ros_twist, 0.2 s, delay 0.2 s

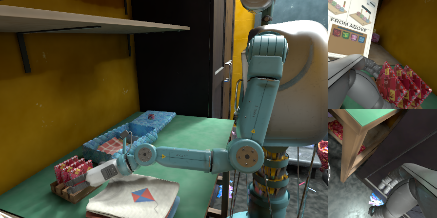R 141 -401 733, -34 0 -94, 94 0 -34, 42, tips 15 18 124, 21 75 126, 4 75 125. L 569 514 854, 88 -16 -46, -18 -98 0, 80, tips 15 1 125, 21 -94 125, 4 -95 125. Base. Camera 83 973 1258, 38 -88 -30, -92 -38 -5

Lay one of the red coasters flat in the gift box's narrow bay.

right_twist: {linear: {x: 0.000, y: 0.000, z: 0.000}, angular: {x: 0.00, y: 0.00, z: 0.00}}
right_gripper: {position: 0.042}
right_thumb: {thumb_x: 0.000, thumb_y: 0.000, thumb_z: 0.000}
right_index: {index_x: 0.000, index_y: 0.000, index_z: 0.000}
right_middle: {middle_x: 0.000, middle_y: 0.000, middle_z: 0.000}
left_twist: {linear: {x: -0.080, y: -0.024, z: 0.141}, angular: {x: 0.13, y: 0.08, z: -0.12}}
left_gripper: {position: 0.064}
left_thumb: {thumb_x: 0.000, thumb_y: 0.000, thumb_z: 0.000}
left_index: {index_x: 0.000, index_y: 0.000, index_z: 0.000}
left_middle: {middle_x: 0.000, middle_y: 0.000, middle_z: 0.000}
cmd_vel: {linear: {x: 0.000, y: 0.000}, angular: {z: 0.00}}
